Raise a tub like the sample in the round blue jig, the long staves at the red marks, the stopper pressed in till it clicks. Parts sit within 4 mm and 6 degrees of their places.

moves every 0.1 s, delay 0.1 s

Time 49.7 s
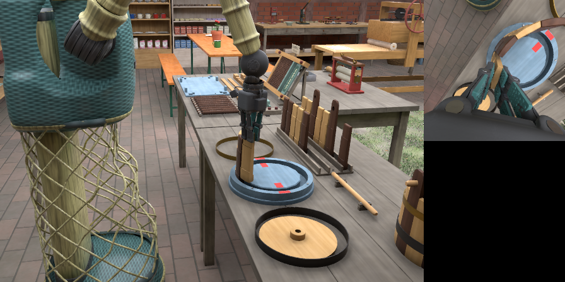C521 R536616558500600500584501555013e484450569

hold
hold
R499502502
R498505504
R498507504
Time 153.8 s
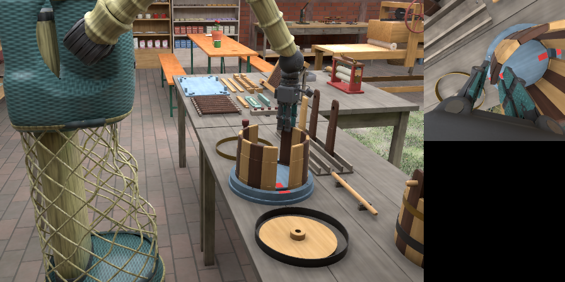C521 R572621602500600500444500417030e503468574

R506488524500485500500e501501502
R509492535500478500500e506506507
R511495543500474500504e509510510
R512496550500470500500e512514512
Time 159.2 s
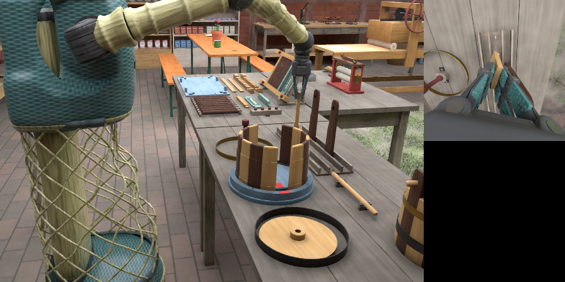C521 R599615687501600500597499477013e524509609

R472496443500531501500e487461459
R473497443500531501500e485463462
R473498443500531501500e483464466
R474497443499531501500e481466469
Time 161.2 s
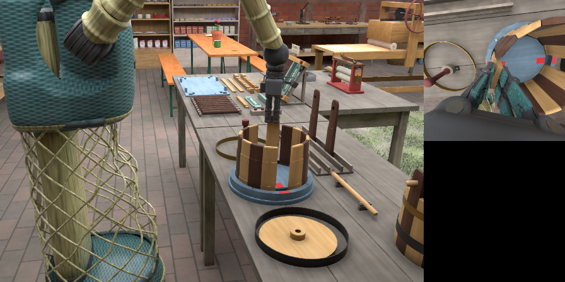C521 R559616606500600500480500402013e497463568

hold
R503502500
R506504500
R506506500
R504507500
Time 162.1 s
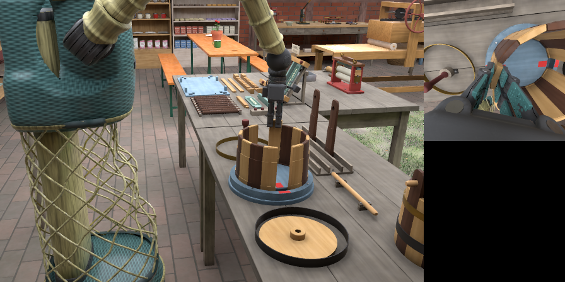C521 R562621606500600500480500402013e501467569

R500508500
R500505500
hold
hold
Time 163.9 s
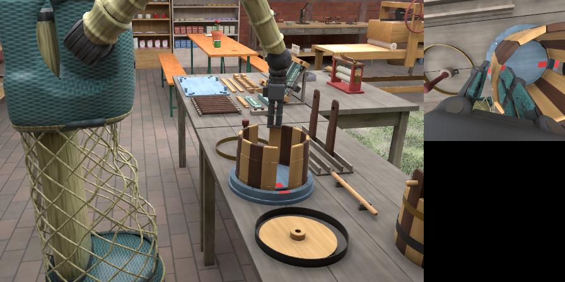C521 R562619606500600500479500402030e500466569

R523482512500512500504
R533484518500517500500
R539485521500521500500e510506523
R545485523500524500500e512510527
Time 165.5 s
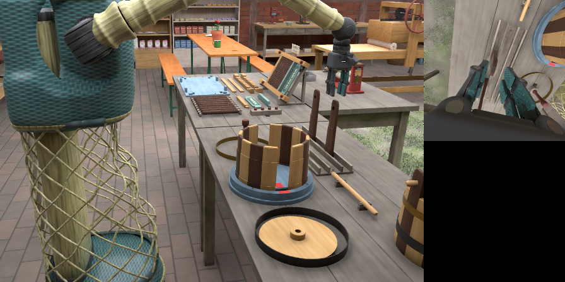C521 R625598637500600500402500481034e518492608

R500502500
hold
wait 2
R500510499500501500500
R500520499
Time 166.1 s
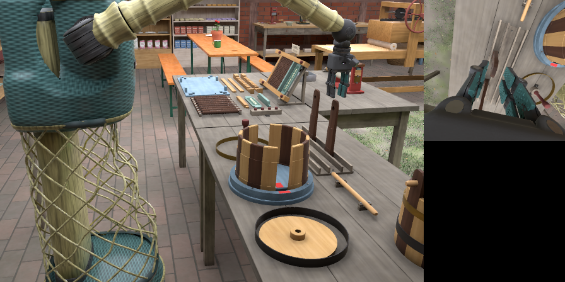C521 R625599637501600500402501481034e518493609

R500524500
R501520500
R500514500
R499507500
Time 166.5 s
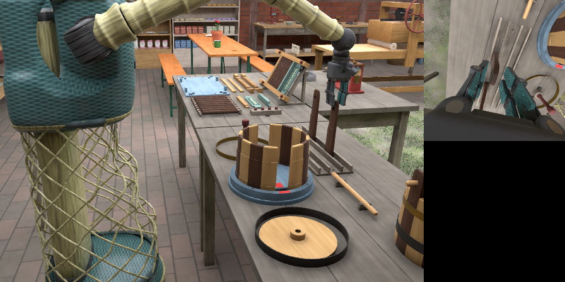C521 R626609637500600500402500482034e520498609

R499503500
hold
hold
R500499500500500500466
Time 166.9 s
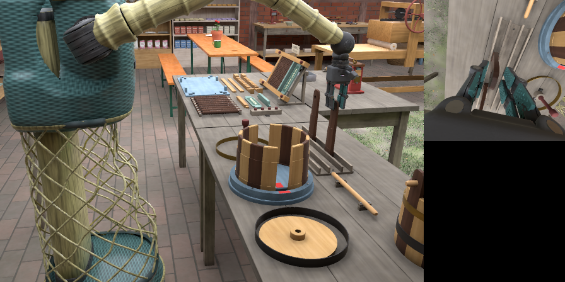C521 R625611637501600500402501482034e521499609

hold
hold
hold
hold
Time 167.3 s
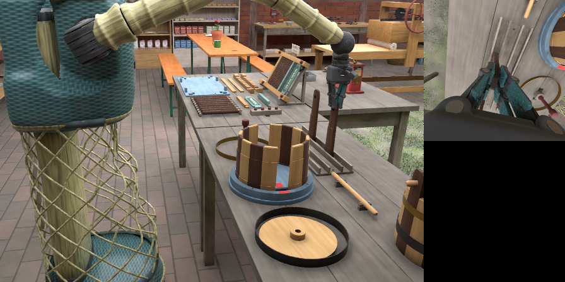C521 R625611637501600500402501482011e521499609

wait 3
R500499500
R500497500
R500493501
R499489501
R499485500
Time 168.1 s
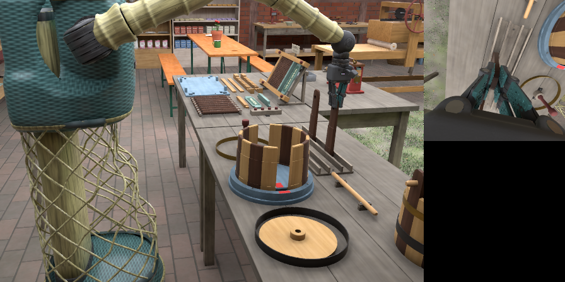C521 R626609637500600500402501482011e521499609

R499482498
R496483489500496500500e496487487
R492487478500491500500
R489491466500487500500
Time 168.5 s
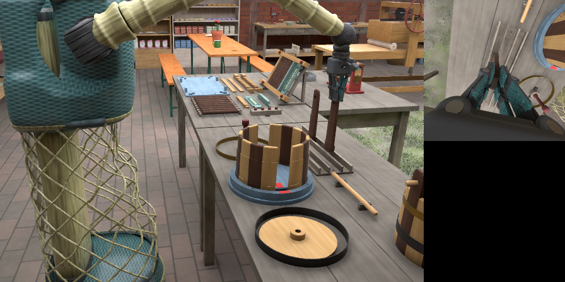C521 R624602633501600500403501478011e519494607

R486495459500485500500
R484497453500482501500
R483498448500480501500
R481498444500478501500e490484450
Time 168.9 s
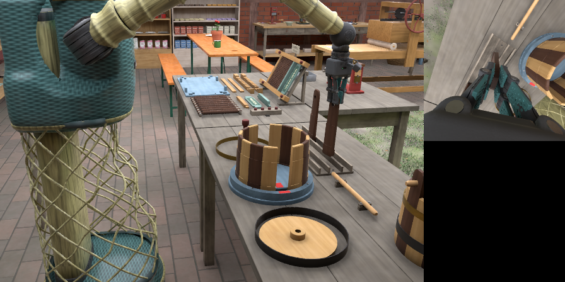C521 R618600614501600500411501454011e515485593

R480497443500478500500e487485447
R479496442500478500500e485487448
R479496442500478501500e484490449
R479496443499477501500e483492449
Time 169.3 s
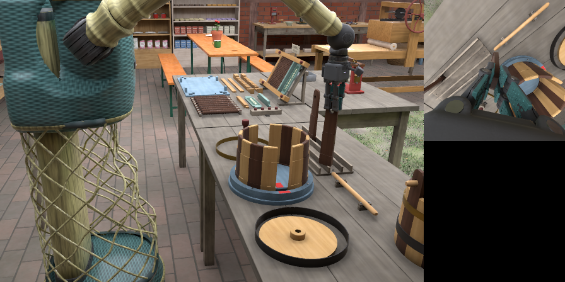C521 R609600589501600500432501427011e509478571

R479497443499477500500
R478497443500477500500
R475497445500478501500
R471497449500478501500
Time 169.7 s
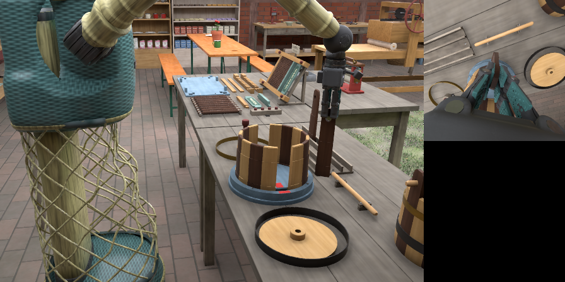C521 R599599564501600500461501408011e500475548

R466496453500478500500e468496451
R461497460499479500500e465494454
R457497468499481500500
R458498481500482501500
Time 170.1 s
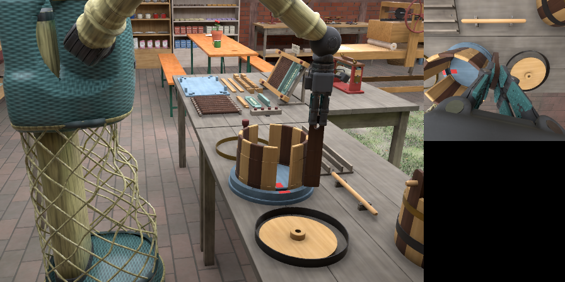C521 R583598544501600500493500400011e486473528

R461499492500484501500
R467500499499488501500e478494484
R474502503499491501500e485496489
R485505503500494501500e493499495
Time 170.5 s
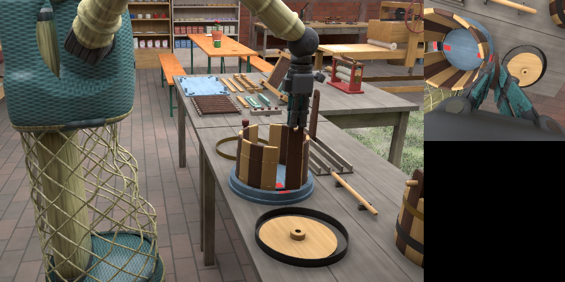C521 R567598541501600500514499401011e473470517

R493506502
R497504502500499500500
R499501501
R500500501
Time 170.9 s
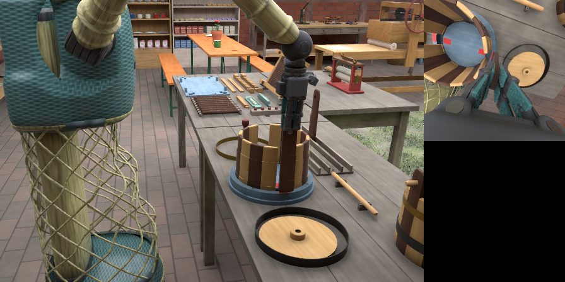C521 R564600542501600500519500402011e471470515

hold
R500499501
hold
hold
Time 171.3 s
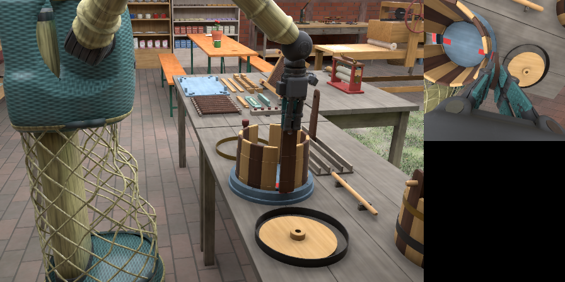C521 R564600541501600500519500402011e471470516

hold
hold
R500499502
hold
hold
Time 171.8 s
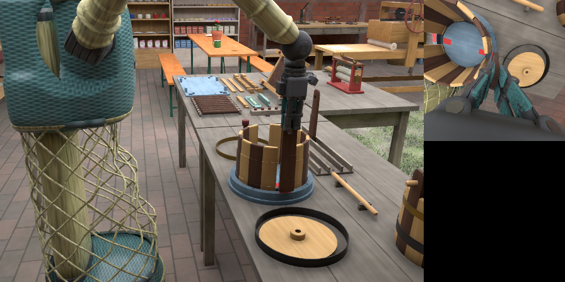C521 R564600542501600500519500402011e471470516

hold
R498501508
R498503515
R498502517
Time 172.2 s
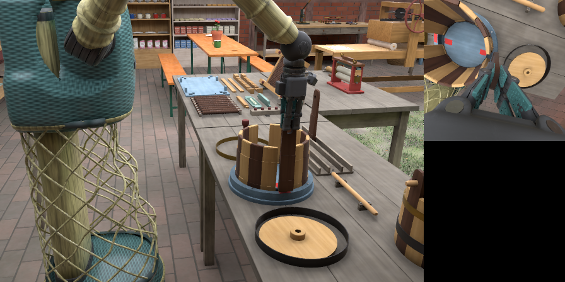C521 R564601544501600500519500402011e472469516

R497501515
R496501511
R497502507
R499504504
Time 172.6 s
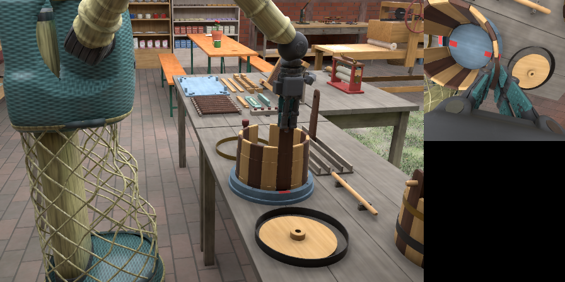C521 R563602550501600500519499402011e474468520

R500506502e503505498
R500508500
R500509499
R500509499
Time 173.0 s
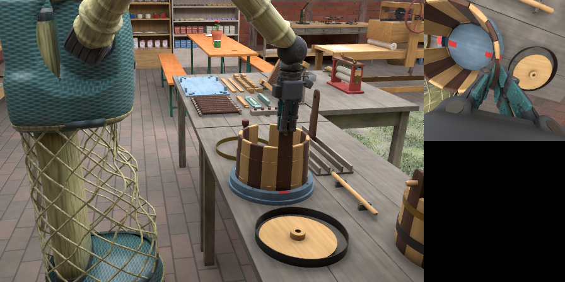C521 R563605550501600500519499402011e476469520

R500509500
R500507500
R500504500
R500502501
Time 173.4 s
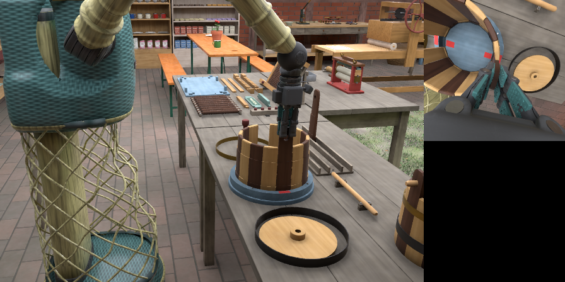C521 R563609550501600500519500402011e478471520

hold
hold
hold
R499500500500500500519
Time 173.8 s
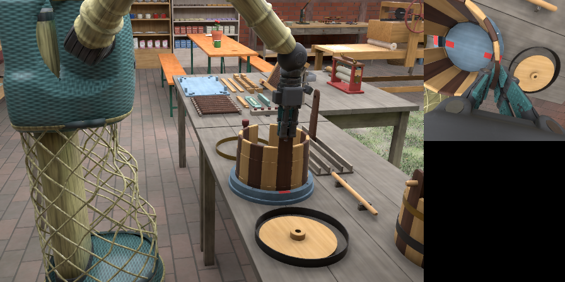C521 R563609550501600500519499402011e478471521

hold
hold
hold
R500499501
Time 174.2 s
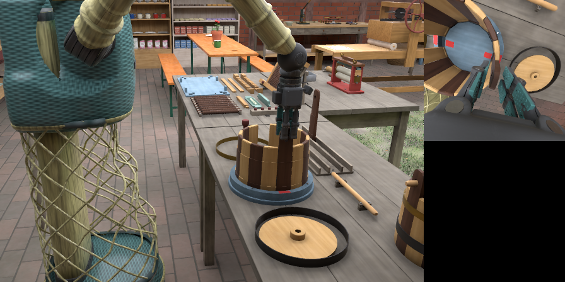C521 R563610550501600500519499402030e478471521

hold
hold
hold
R500498500
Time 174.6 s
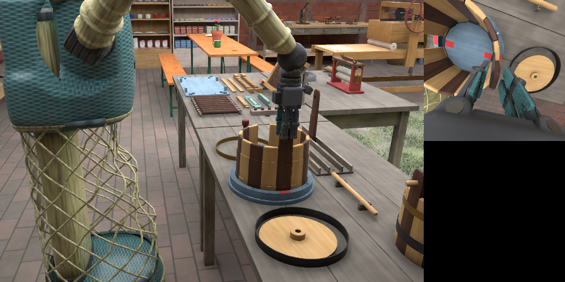C521 R563609550501600500519499402030e478471521

R500496500
R500493501
R499491501
R499486501
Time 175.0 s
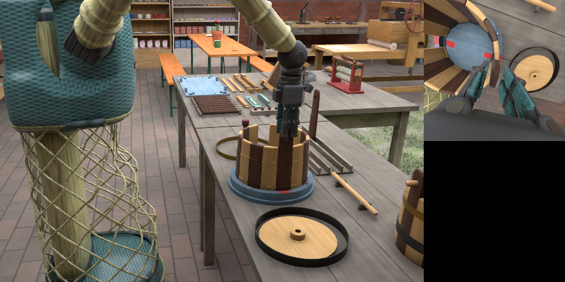C521 R563607550501600500519499402030e477470521

R500483503
R505484513500496500500e499497501
R510488525500491500500
R514493535500488500500
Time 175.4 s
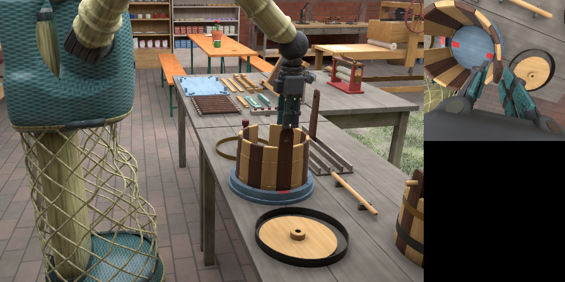C521 R564601553501600500523500403030e475468521

R516495542500486500500
R519496549500484500500e523507522
R521496553500482500504e526509524
R521498555500481500500e527510527
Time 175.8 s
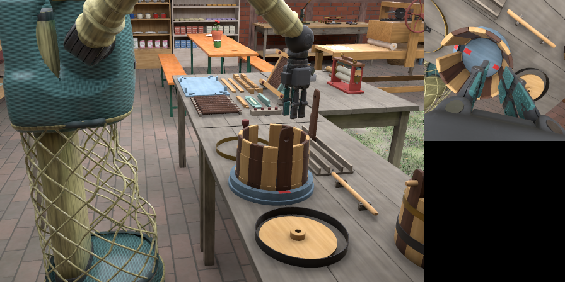C521 R572599572501600499544499410030e483469529

R523497557501481500500
R522497558501480500500
R522497558500480499500
R522498558500480499500e526515532
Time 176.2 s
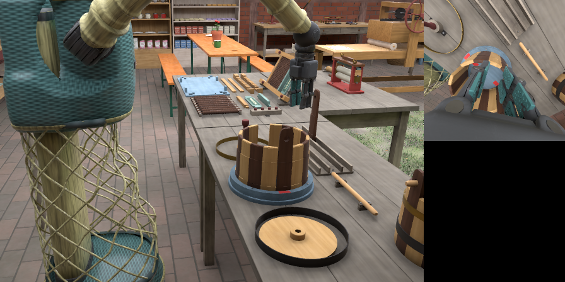C521 R583598597500600500569500428033e496474542

R523499558501480500500
R523499556501481500500
R523498557501481499500
R522498558500480499500e522521537
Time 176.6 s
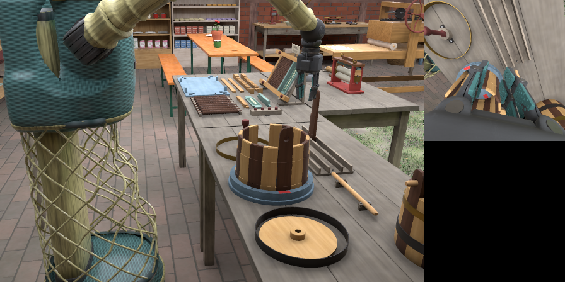C521 R593597622500600500587500451034e507480557

R522498558500480500500
R523499557501480500500
R524499556501481499500
R522499556500481499500
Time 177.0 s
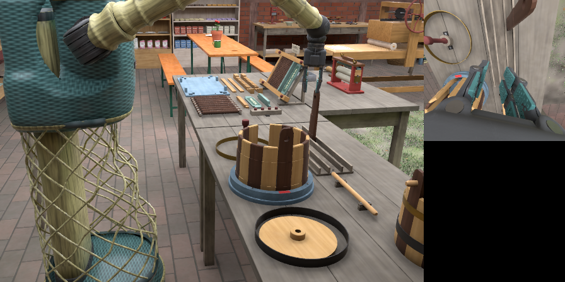C521 R604597647499600500598501480034e517490575

R521499554500481499500
R519500549501483499500e511527540
R518501542501486499500e509527536
R514502533500489499500e506523532
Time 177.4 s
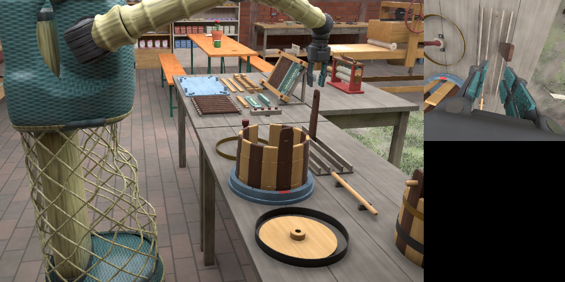C521 R613596670499600500600500507034e523502595

R510503526500491499500
R506505516500494499500
R504506507
R502505501
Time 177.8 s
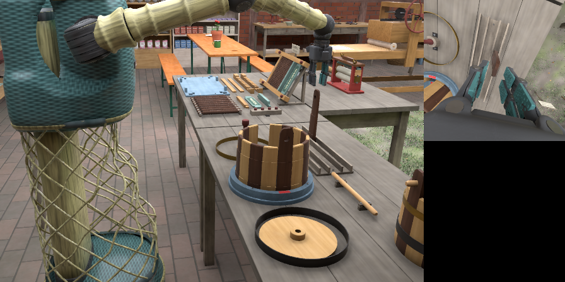C521 R617598680500600500598500518034e525510607

hold
hold
hold
R500500500
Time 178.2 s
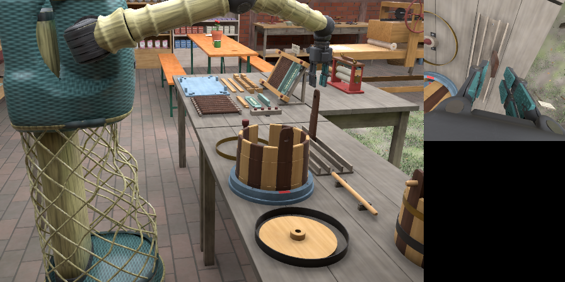C521 R617599680500600500598500518034e525511608

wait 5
R500500499
hold
hold
R499500500500499500500
hold
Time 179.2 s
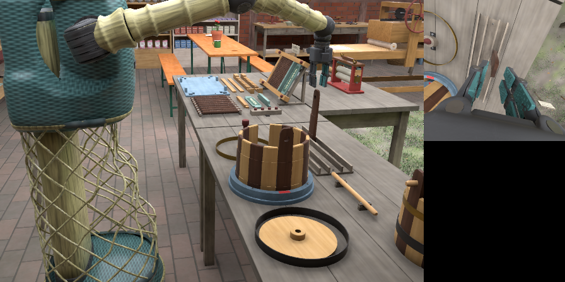C521 R617599679500600500598500518034e525511607

R500501500
R500509500
R499519501
R499524501
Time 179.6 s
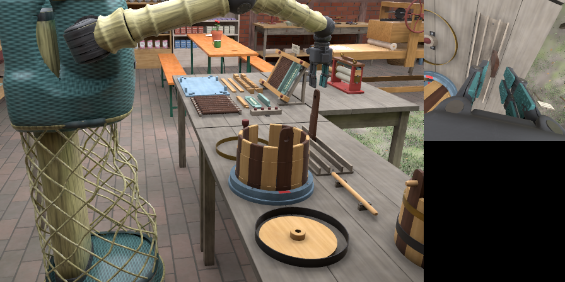C521 R617601679500600500598500519034e526512607

R499522500
R499514500
R500507500
hold
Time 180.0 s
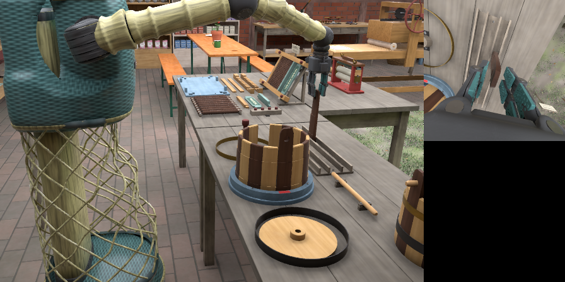C521 R617610679500600500598500519034e527516608

hold
R499500500500500500466
hold
hold
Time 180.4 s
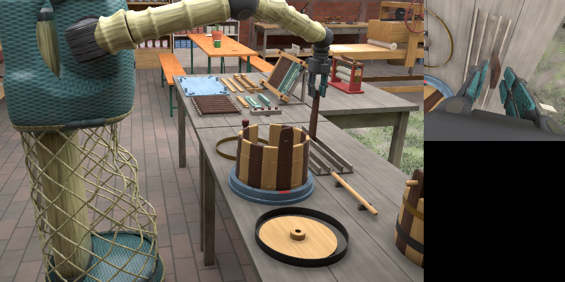C521 R617611679500600500598500519033e527517608

hold
hold
hold
R500498501
R500496501
